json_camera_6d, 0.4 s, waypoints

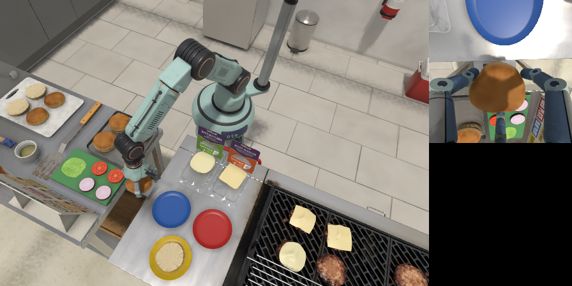R -294 158 1098, -7 59 80, -82 43 -39, 82, tips 0 -51 147, 42 24 147, -42 25 147. Base. Camera 1121, 5 -54 -84
{"arm": {"position": [-0.294, 0.158, 1.098], "rotation": [0.574, 0.682, -0.454, -0.816, 0.429, -0.388], "gripper": 0.082, "thumb": [0.000, -0.051, 0.147], "index": [0.042, 0.024, 0.147], "middle": [-0.042, 0.025, 0.147]}, "base": [0.000, 0.000, 0.000]}

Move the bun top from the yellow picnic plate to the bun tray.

{"arm": {"position": [-0.342, 0.082, 1.148], "rotation": [0.682, 0.628, -0.374, -0.728, 0.539, -0.423], "gripper": 0.080, "thumb": [0.000, -0.049, 0.147], "index": [0.040, 0.023, 0.147], "middle": [-0.041, 0.024, 0.147]}, "base": [0.000, 0.000, 0.000]}
